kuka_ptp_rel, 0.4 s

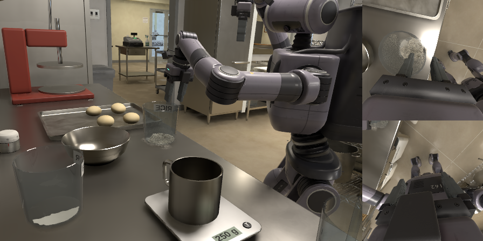R joints 153 5 -101 78 -27 100 -107, 279 6 1264, 0 0 -100, 0 -100 0, 94. L joints 91 37 -71 96 -94 99 13, 492 169 1044, 19 -10 -98, -70 -71 -7, 44. Torso joints 360. Camera 253 1143 1281, 20 -93 -31, -97 -22 5

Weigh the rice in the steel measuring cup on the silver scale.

R: PTP_REL {A1 0.02, A2 0.06, A3 0.01, A4 0.09, A5 0.01, A6 -0.03, A7 0.03}
L: PTP_REL {A1 -5.53, A2 1.91, A3 -2.21, A4 3.11, A5 -3.89, A6 -5.12, A7 0.65}
